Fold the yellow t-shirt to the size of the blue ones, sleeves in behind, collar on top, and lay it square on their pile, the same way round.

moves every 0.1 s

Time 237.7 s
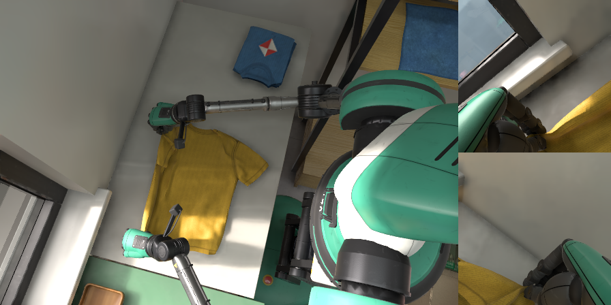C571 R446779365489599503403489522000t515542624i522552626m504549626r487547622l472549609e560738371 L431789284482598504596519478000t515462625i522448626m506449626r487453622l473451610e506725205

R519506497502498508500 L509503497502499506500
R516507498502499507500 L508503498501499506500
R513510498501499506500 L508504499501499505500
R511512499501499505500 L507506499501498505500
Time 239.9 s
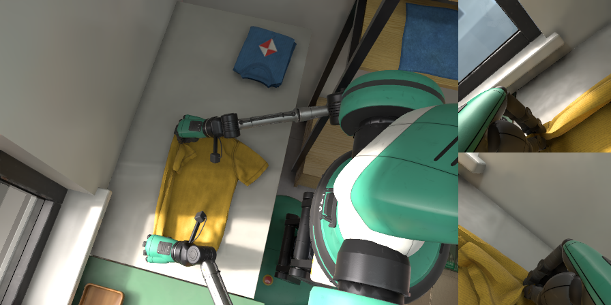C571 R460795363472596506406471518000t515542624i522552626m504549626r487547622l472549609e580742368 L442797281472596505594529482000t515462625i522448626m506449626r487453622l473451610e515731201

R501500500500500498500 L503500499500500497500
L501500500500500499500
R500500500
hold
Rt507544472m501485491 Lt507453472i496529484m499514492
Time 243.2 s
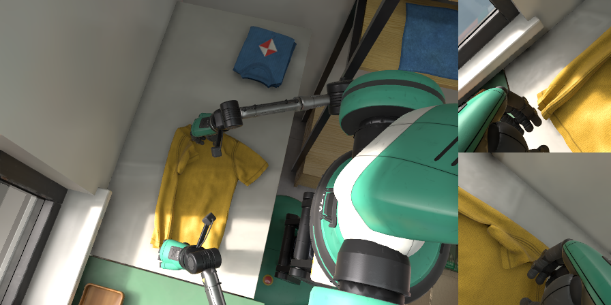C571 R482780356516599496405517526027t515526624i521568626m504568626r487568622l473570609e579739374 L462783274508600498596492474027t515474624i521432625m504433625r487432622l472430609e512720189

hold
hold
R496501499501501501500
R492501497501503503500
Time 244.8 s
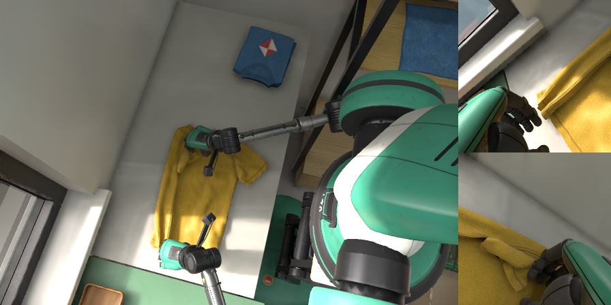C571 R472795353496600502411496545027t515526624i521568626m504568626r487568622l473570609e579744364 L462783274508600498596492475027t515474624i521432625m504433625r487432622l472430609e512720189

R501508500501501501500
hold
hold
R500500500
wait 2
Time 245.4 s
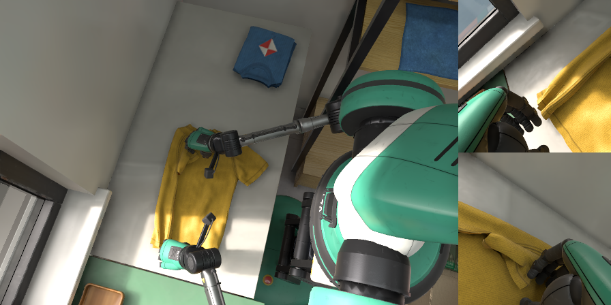C571 R472798353495600503411494546027t515526624i521568626m504568626r487568622l473570609e580744363 L462783274508600498596492475027t515474624i521432625m504433625r487432622l472430609e511719189

R498500499t500503500i500497500m500497500r500497500l500497500
R496500497t500505500i500494500m500494500r500495500l500495500
R495500497r500495500l500495500
R495500497t500504500i500494500m500494500r500495500l500495500
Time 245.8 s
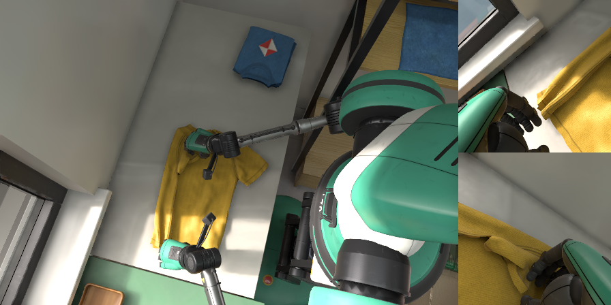C571 R471798353495600503411495546018t515530624i521563626m504563626r487564622l472565609e578745362 L462783274508600498596492475027t515474624i521432625m504433625r487432622l472430609e512719189

R497500498t500504500i500494500m500494500r500495500l500494500
Rt500504500i500494500m500494500r500495500l500494500
Rt500504500i500494500m500494500r500495500l500494500
Rt500504500i500493500m500494500r500495500l500494500
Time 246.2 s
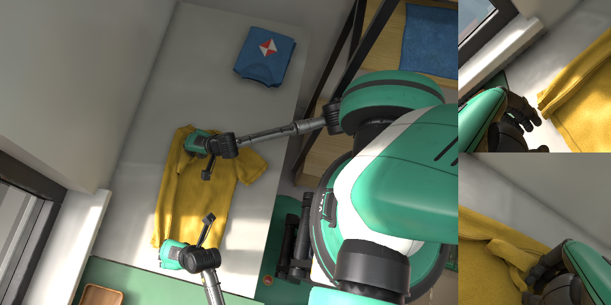C571 R470798352495600503411494546006t515535624i521556626m504555626r487557622l472558609e577745362 L462783274508600498596492475027t515474624i521432625m504433625r487432622l472430609e512719189

Rt500505500i500493499m500494499r501495500l500494500
Rt500505500i500493498m500494499r501494500l500494500
Rt500505500m500495500r500495500l501495500
Rt500507499r500495500
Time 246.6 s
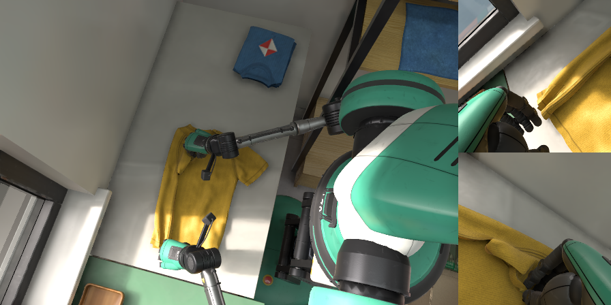C571 R470798352495600503411494546000t515537625i521551626m504548625r488551622l472550610e578745362 L462783274508600498596492475027t515474624i521432625m504433625r487432622l472430609e512719189

Rt500509499
Rt501512496i499494498m500497498
Rt503529487i498484494m501493496
Rt506543474i497475487m502489493r500499500
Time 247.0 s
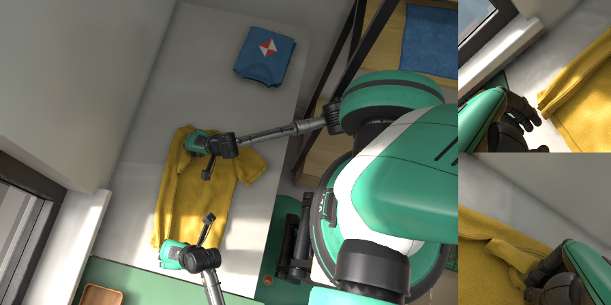C571 R470798352495600503411494546000t514542625i520552626m504546625r488547622l473549610e578745362 L462783274508600498596492475027t515474624i521432625m504433625r487432622l472430609e512719189

Rt508545471i498471485m502488492
Rt508540473
Ri497475486
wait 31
R501500500
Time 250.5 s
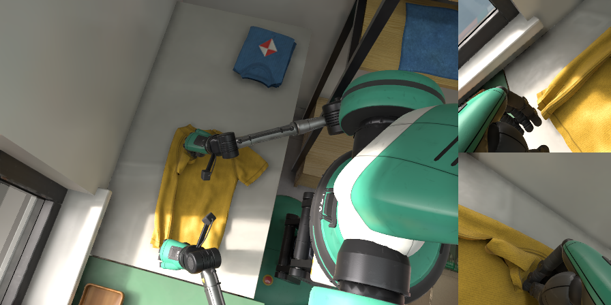C571 R470798352495600503411494546000t513549622i522548625m503547625r488547622l473549610e578745362 L462783274508600498596492475027t515474624i521432625m504433625r487432622l472430609e512719189

R502501500
R503501500
R504500500
R506500499
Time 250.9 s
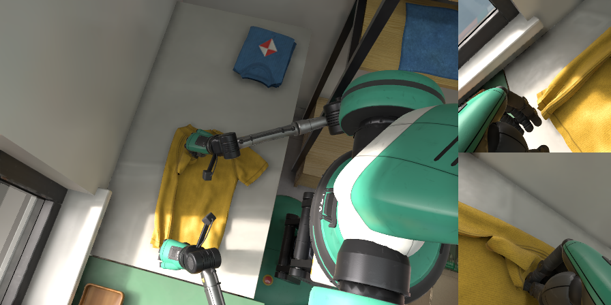C571 R471798352495600503411495546000t513549622i522548625m503547625r488547622l473549610e579745362 L462783274508600498596492475027t515474624i521432625m504433625r487432622l472430609e511719189

R507500499
R509500498
R511500498
R512500497
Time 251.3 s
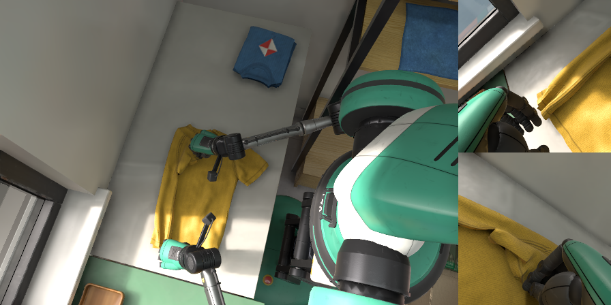C571 R475798351495600503411494546000t513549622i522548625m503547625r488547622l473549610e582745362 L462783274508600498596492475027t515474624i521432625m504433625r487432622l472430609e512719189

R512500497
R511499498
R510500498
hold
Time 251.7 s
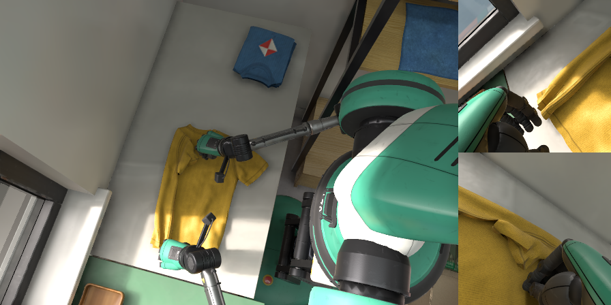C571 R480798350495600503411494546000t513549622i522548625m503547625r488547622l473549610e587744363 L462783274508600498596492475027t515474624i521432625m504433625r487432622l472430609e512719189

R502500499
hold
R500500500
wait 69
R500496500500502500500t508536475
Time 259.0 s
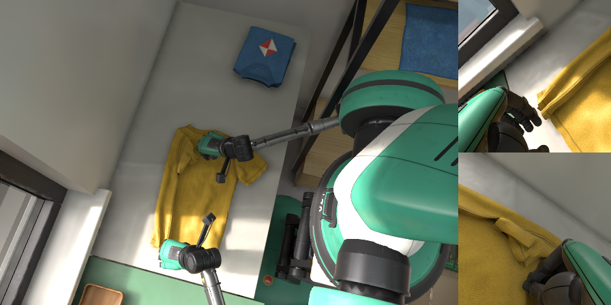C571 R481798350495600503411495546000t513549622i522548625m503547625r488547622l473549610e587744363 L462783274508600498596492475027t515474624i521432625m504433625r487432622l472430609e512719189

R499492500500504501500t507528483i497482491m502491495r499504500l499503500
R499491500501505501500t504505496i499501499m501504499r500508500l498509501
R498491500501506501500t502483502i500515501m500515501r500516500l499514500
R496492499501506501500t501479503i500514500m500514501r500512500l500513500
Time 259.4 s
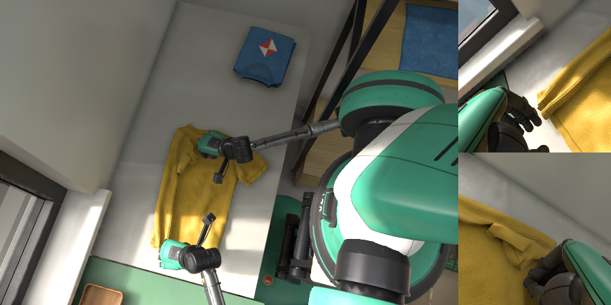C571 R480795350494600504415493552000t514547621i522554626m503552625r487555622l471558610e587745360 L462783274508600498596492475027t515474624i521432625m504433625r487432622l472430609e511719189

R495494499501507501500t501481503i499512500m500510500r500509500
R493496499501507501500i499505500m501506500r500505500l501506499
R490497498501508501500m501504500
R488497497501508500500
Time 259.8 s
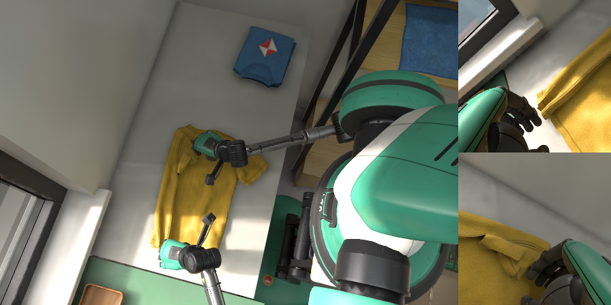C571 R477793350493600506421491561022t515529624i521565626m504565625r487565622l472567609e583747356 L462783274508600498596492475027t515474624i521432625m504433625r487432622l472430609e511719189

R488497497501507501500
R490499498501507501500
R493500498501507501500
R496504499501506501500e491500497
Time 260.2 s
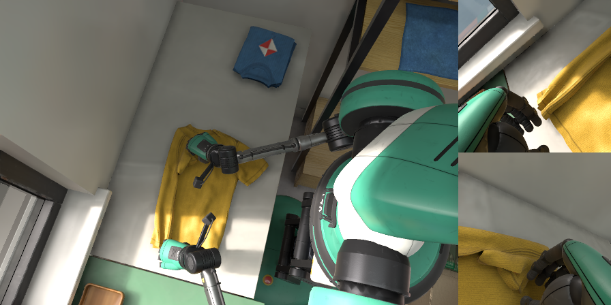C571 R472792349493599508429489569022t515528624i521565626m504565625r487566622l473568609e577748350 L462783274508600498596492475027t515474624i521432625m504433625r487432622l472430609e511719189

R498509500501505501500e493499504
R499513501501504501500e494498507
R499514501500503501500e496499503
R500509501e498500500
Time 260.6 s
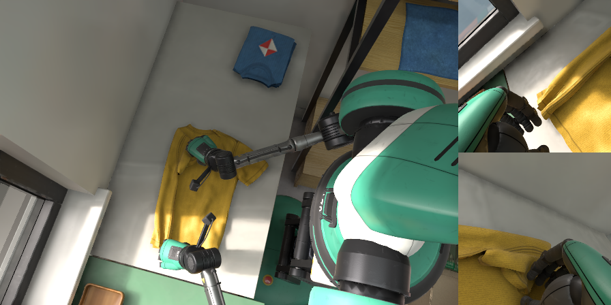C571 R471797349492599509433487574022t515528624i521565626m504565625r487566622l473568609e575747352 L462783274508600498596492475027t515474624i521432625m504433625r487432622l472430609e512719189

hold
R501500500500500500500
hold
R500500500
hold
Rt500502501i500496500m500497500r500497500l500498500
R499500500t500504501i500494500m500495500r500495500l500496500
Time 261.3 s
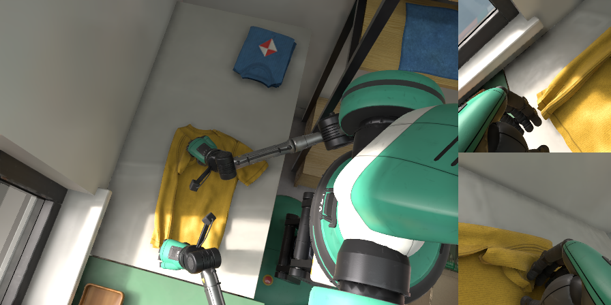C571 R471798349492599509434487574021t515529624i521565626m504565625r487565622l473568609e575747352 L462783274508600498596492475027t515474624i521432625m504433625r487432622l472430609e511719189

R499501500500500499500t500505500i500494500m500495500r500495500l500496500
R499501501499500499500t500507500i500493500m500495500r500494500l500496500
R498501501t500506500i500493500m500495500r500494500l500496500
Rt500506500i500493500m500495500r500494500l500496500
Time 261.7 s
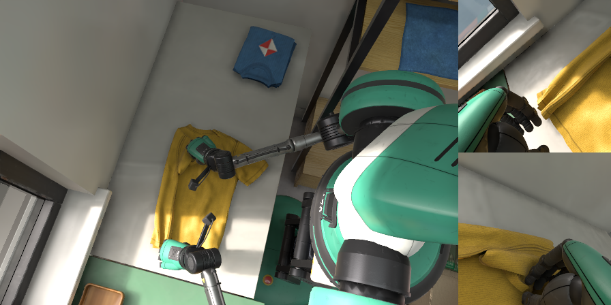C571 R471798349493599508434489574007t515535625i521556626m504558626r487557622l472562609e574747352 L462783274508600498596492475027t515474624i521432625m504433625r487432622l472430609e512719189

Rt500506500i500492499m500494500r500494500l500496500
Rt500507500i500492498m500494500r500494500l500496500
Rt500508499m500494500r500494500l500496500
Rt500506499m500494499r500495500l500496500
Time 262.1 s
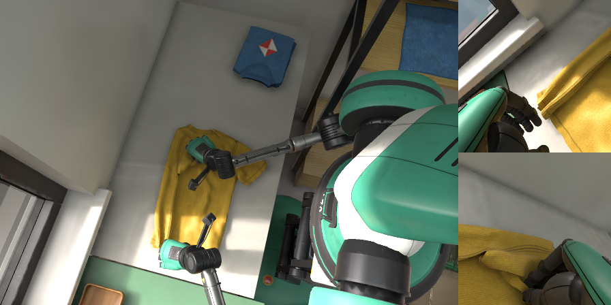C571 R471798349492599508434489574000t514538626i521552626m504551626r487550622l472557609e574747352 L462783274508600498596492475027t515474624i521432625m504433625r487432622l472430609e512719189

Rt501514495i499491497m500497498l500492500
Rt504531486i498482492m501494496
Rt507546473i497473486m501491494
Rt508548470i496471484m501490494
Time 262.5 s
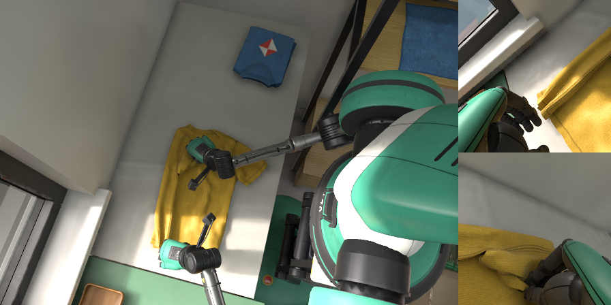C571 R471798349492599508434489574000t514542625i521552626m505547624r487547622l472549609e574747352 L462783274508600498596492475027t515474624i521432625m504433625r487432622l472430609e512719189

Rt508546470
hold
Rt509541472
hold
R501499500t509539474
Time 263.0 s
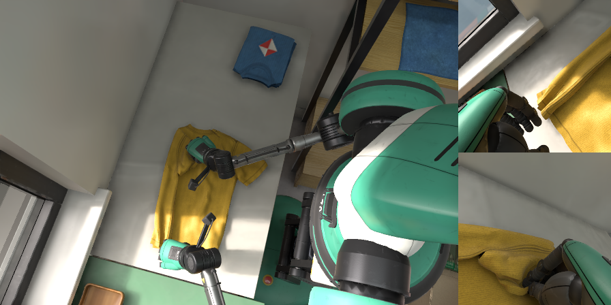C571 R471798349492599508434489574000t513549623i523552626m503547624r487547622l472549609e574747352 L462783274508600498596492475027t515474624i521432625m504433625r487432622l472430609e511719189

R502495500499498499500
R504491500499497499500
R506488501499496499500
R508489501499495499500t509535475
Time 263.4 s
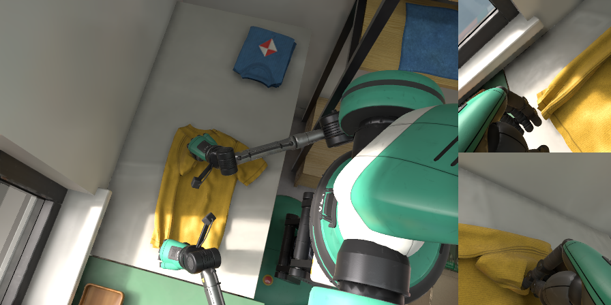C571 R473794349494600507430491570000t513554621i523551626m502548624r487547622l472549609e576747354 L462783274508600498596492475027t515474624i521432625m504433625r487432622l472430609e511719189

R508493501500495500500t509534476
R508497501501495501500
R509499500502495503500
R509500500503495504500
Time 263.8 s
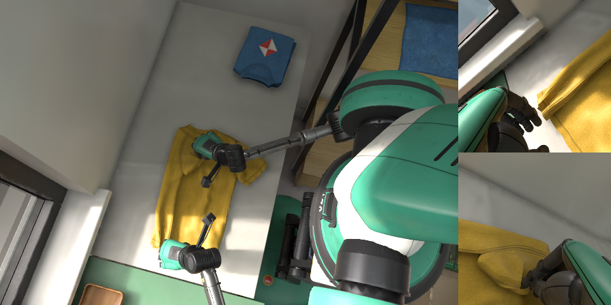C571 R477793349490599508425487565000t513554621i523552626m502548624r487547622l472549609e581746357 L462783274508600498596492475027t515474624i521432625m504433625r487432622l472430609e512719189

R509501500504495504500
R508501500504496504500t509532477
R508502499503496504500t508524482i496478487
R507503499502496504500
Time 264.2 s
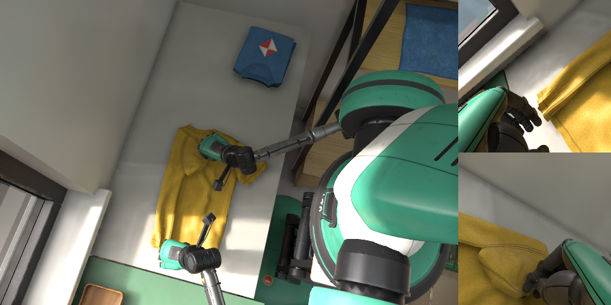C571 R480794349484598513422479559000t512562617i521545624m503546623r487547622l472549609e587745360 L462783274508600498596492475027t515474624i521432625m504433625r487432622l472430609e512719189

R506503500502497503500
R505503500502497503500
R503502500t503492504i499500500m502501501r500504500l500504500
Rt508523482i497480488m502491495r500502500l500503500
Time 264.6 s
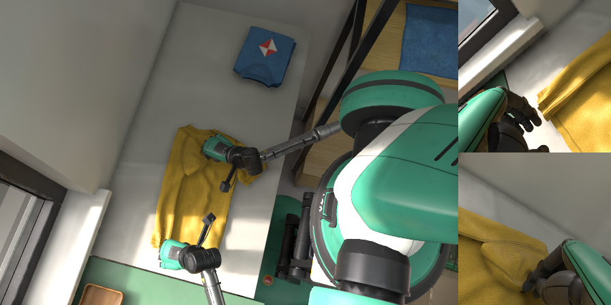C571 R481795349480597514420476556000t513560618i522548625m504547624r487549622l472551609e591744361 L462783274508600498596492475027t515474624i521432625m504433625r487432622l472430609e511719189

Rt508525482i496476487r500499500l500499500
hold
Rm500491495
Rm500494497
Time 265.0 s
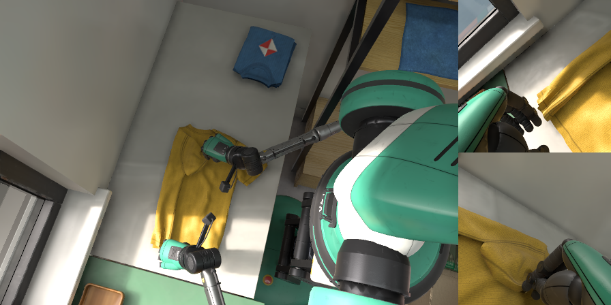C571 R481795349480597514421476556000t513561617i522547624m504543621r487547622l472549609e591744361 L462783274508600498596492475027t515474624i521432625m504433625r487432622l472430609e511719189

Rm500494497
hold
hold
hold
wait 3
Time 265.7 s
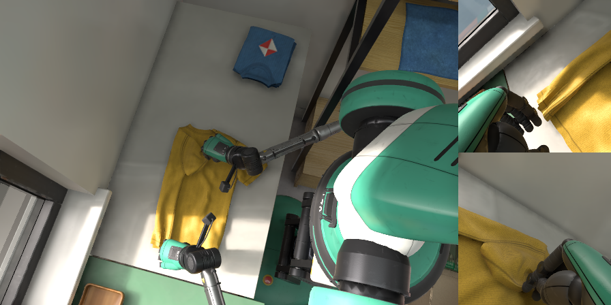C571 R481795349480597514421476556000t514562617i522546624m505542620r487547622l472549609e591744361 L462783274508600498596492475027t515474624i521432625m504433625r487432622l472430609e511719189

hold
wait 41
R502494500498501497500t506520485i496480488m500497499r500501500l500501501 L502500500
R504489501496502494500t504503497i498493496m500507502r500508500l498507501 L504500500
R505486501494503492500t503477506i501512501m499519504r499514501l499515501 L505499500
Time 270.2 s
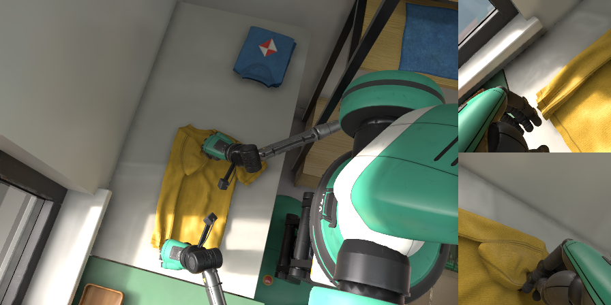C571 R483792349486598510421483558000t513563615i521545623m504543619r487551622l471553610e590744362 L463783274508600498596492475027t515474624i521432625m504433625r487432622l472430609e512720189

R506485501493503491500t503468508i500521502m499526505r499523502l500517500e493499504 L505499500
R508486501492503490500t502467510i500522503m499520506r500515500l501513499 L506500500
R510489501492503489500t500462512i501521504l502507499 L508500499
R515495500494505492500t499462513i502524505m498519508r501501498l501504500 L510500499
